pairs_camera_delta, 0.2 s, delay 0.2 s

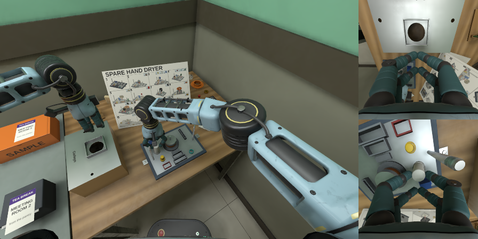R -109 105 653, 0 66 75, -97 19 -16, 22, tips 19 -18 131, 19 20 131, -19 6 127, -19 -8 127. L -307 22 524, 0 64 77, -49 -67 55, 0, tips 19 5 130, 19 -8 131, -19 -7 130, -19 6 130. Base. Camera 1462, 0 -63 -78

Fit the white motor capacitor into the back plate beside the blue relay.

R: position x=+0 y=+0 z=+0 grip=+9 thumb thumb_x=+0 thumb_y=-6 thumb_z=+0 index index_x=+0 index_y=+4 index_z=+0 middle middle_x=+0 middle_y=+14 middle_z=+3 ring ring_x=+0 ring_y=-13 ring_z=+3 | L: position x=+0 y=+0 z=+0 thumb thumb_x=+0 thumb_y=-2 thumb_z=-1 index index_x=+0 index_y=+3 index_z=-1 middle middle_x=+0 middle_y=+3 middle_z=-1 ring ring_x=+0 ring_y=-3 ring_z=-2 | base forward=+0 left=+0 turn_left=+0.0
